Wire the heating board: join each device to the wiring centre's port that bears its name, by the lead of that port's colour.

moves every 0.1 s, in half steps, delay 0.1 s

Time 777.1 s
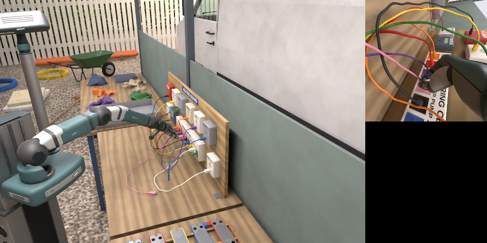C524 R484713669571571502498500600000t516536625i517552626m506543572e397637579

R526498502m500500497
R530498502m500500497
R533500499500502498500m500500497
R535500497m500500497
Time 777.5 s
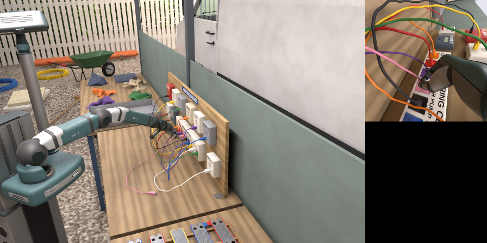C524 R485713670570571501498501600000t516537625i517551625m506543569e397640579

hold
R535502497502502498500m500500497
R536504495
R534506493
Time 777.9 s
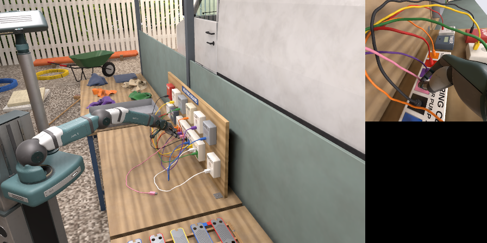C524 R485712670570571501498501600000t517536625i517551625m506543565e398641580

R522506494m500501498
R509504494503500497500
R506504493
R503504495500500498500
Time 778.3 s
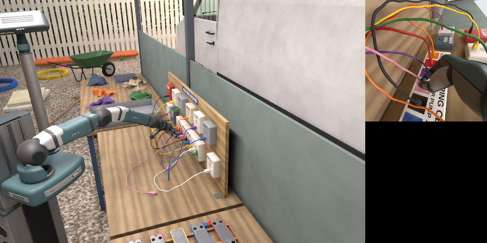C524 R485713669571570502498500600000t516536625i517552625m506544563e397638579

R503504497m500501499
hold
R505502497
hold
R502502498t501522491i504478490
